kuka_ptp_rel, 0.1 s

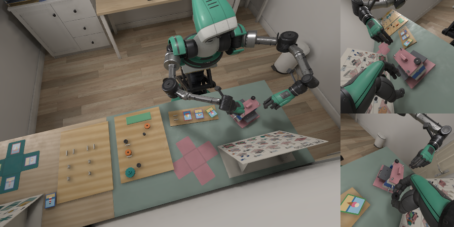R joints 101 22 -66 72 108 -87 -45, 553 2 155, 0 0 -100, -12 99 -1, 16, tips 15 30 124, 23 61 125, 5 62 125, -10 42 56, -22 42 51. L joints 127 54 -107 76 136 -80 -64, 564 246 147, 0 0 -100, -11 99 0, 34, tips 16 -22 124, 24 -71 125, 6 -72 125, -10 -41 67, -21 -39 60. Torso joints 173. Base. Camera 886 -415 1021, -43 7 -90, 24 97 -4

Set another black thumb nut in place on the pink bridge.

R: PTP_REL {A1 0.12, A2 -2.00, A3 0.29, A4 -2.13, A5 0.69, A6 -1.88, A7 -3.42}
R: GRIP(1.1)
L: GRIP(34.3)
